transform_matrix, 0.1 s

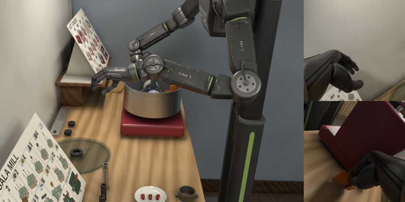R 353 -332 74, -2 10 -99, -23 97 10, 0, tips 11 31 105, 19 41 105, 6 44 105, -8 34 52, -17 33 47. L 501 310 303, 57 0 -82, -82 0 -57, 22, tips 12 -22 104, 18 -57 106, 3 -57 106, -11 -58 102, -23 -59 92. Base. Camera 376 1508 795, -4 -91 -40, -100 2 5
right matrix: -0.973 -0.230 -0.024 0.353 -0.231 0.968 0.099 -0.332 0.000 0.101 -0.995 0.074; gripper: 0.000; thumb: 0.011 0.031 0.105; index: 0.019 0.041 0.105; middle: 0.006 0.044 0.105; ring: -0.008 0.034 0.052; little: -0.017 0.033 0.047
left matrix: 0.000 -0.818 0.575 0.501 -1.000 0.002 0.003 0.310 -0.003 -0.575 -0.818 0.303; gripper: 0.022; thumb: 0.012 -0.022 0.104; index: 0.018 -0.057 0.106; middle: 0.003 -0.057 0.106; ring: -0.011 -0.058 0.102; little: -0.023 -0.059 0.092
base: 0.000 0.000 0.000

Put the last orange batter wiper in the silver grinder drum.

right matrix: -0.973 -0.229 -0.025 0.366 -0.231 0.968 0.102 -0.333 0.001 0.105 -0.994 0.134; thumb: 0.015 0.052 0.097; index: 0.018 0.035 0.102; middle: 0.005 0.036 0.101; ring: -0.008 0.034 0.051; little: -0.017 0.033 0.046
left matrix: 0.000 -0.819 0.574 0.501 -1.000 0.001 0.002 0.310 -0.002 -0.574 -0.819 0.303; index: 0.018 -0.056 0.106
